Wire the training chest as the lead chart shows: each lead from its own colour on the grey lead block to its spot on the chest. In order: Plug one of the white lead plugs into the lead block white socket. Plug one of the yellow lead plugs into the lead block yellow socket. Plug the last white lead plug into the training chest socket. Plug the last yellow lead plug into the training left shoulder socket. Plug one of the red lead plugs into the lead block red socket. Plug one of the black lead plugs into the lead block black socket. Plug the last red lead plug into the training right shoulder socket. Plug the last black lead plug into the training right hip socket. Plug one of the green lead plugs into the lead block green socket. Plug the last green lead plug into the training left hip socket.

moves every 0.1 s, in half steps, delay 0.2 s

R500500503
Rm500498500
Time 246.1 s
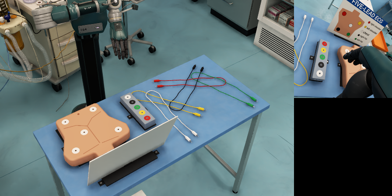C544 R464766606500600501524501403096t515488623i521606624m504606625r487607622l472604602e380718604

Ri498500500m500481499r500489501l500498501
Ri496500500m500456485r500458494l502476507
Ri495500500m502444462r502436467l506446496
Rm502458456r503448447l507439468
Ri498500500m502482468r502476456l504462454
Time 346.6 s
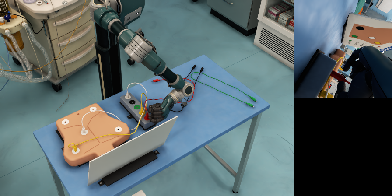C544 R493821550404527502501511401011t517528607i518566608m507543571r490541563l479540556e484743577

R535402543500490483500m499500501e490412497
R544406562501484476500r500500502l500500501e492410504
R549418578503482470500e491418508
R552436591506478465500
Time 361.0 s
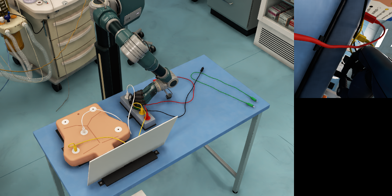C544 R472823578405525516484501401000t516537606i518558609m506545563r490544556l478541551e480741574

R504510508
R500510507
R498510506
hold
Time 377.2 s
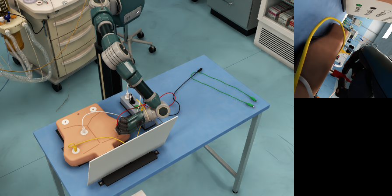C544 R456816529408521534466504406001t518535606i519557607m507546562r490543556l478542551e459743566

R500516503
R500514503
R499514504
R499514504
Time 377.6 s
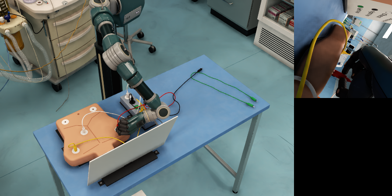C544 R456818529408521534466504406001t516535606i519557607m507546562r490543556l478542551e460745566

R498512506
R496510505
R498510503
R500508503
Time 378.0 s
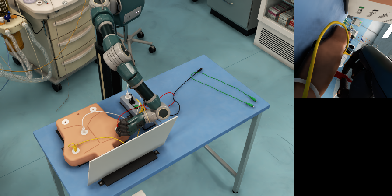C544 R456819529408521534466504406001t514535606i519557607m507546562r490543556l478542551e461746566

R502510504
R504510505
R504510508
R503510510
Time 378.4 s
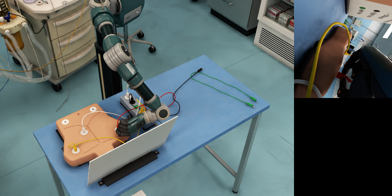C544 R456820529408521534466504406001t514535606i519557607m507546562r490543556l478542551e461746567

R500512510
R498512509t506522485i504480486
R498512506
R499512504
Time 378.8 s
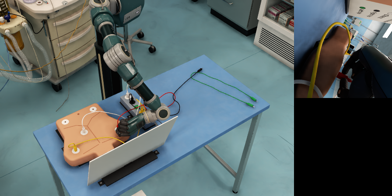C544 R456820529408521534466504406001t514536606i519558607m507546562r490543556l478542551e461747567

R499506504
R498504503
hold
hold
R499502504t505516490i503485491
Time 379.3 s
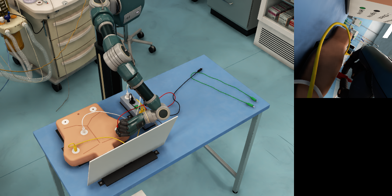C544 R456820529408521534466504406001t514536606i519557607m507546562r490543556l478542551e461746567

R499500504t501505498i500495498
Rt500499500i500501500
R498498503t500498500
Rt500498500i500502500
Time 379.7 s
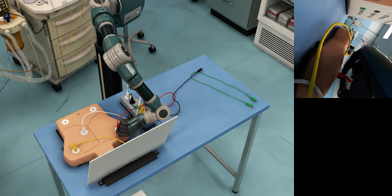C544 R456820529408521534467505406001t514535606i518557608m507546562r490543556l478542551e461746567

R500496503t500497500i500503500
Rt501494501i500506500m500499502r500499502l500499501
R506494502t503493501i500506500m500499506r500498503l500498504
R511488498t503497500i499504500r500498507l501497504
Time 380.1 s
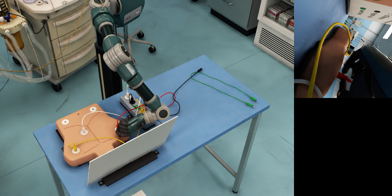C544 R456820529408521534467505406006t513532606i519560607m507546562r490543556l478542551e461746567

R517480497m500500506r500499504l501499505
R519458501500498500500t501501499m500500506
R521436508500492497500m500499505r500500502l500500503
R532414524497482490500t501500500m500499504l501499502
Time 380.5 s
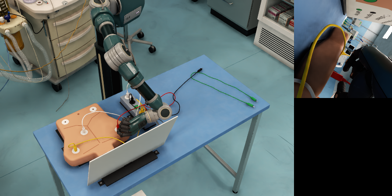C544 R459817528408521534466505406012t516528607i518565607m507545569r490541562l478539556e462745567

R545404543496472482500r500500502l500500502
R559412561497462478500r500500502
R564428572496456475500l500500501
R566446579500454473500
